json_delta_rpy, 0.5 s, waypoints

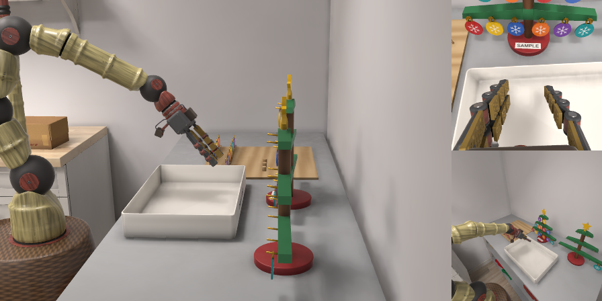R 578 -48 978, 60 -19 -77, -30 -96 1, 56. Base. Camera 351 -1554 1410, 17 95 -26, 98 -18 -3

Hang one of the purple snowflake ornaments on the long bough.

{"arm": {"position": {"x": 21.8, "y": 192.4, "z": -16.9}, "rotation": {"roll": 0.1, "pitch": -1.0, "yaw": 0.9}}}
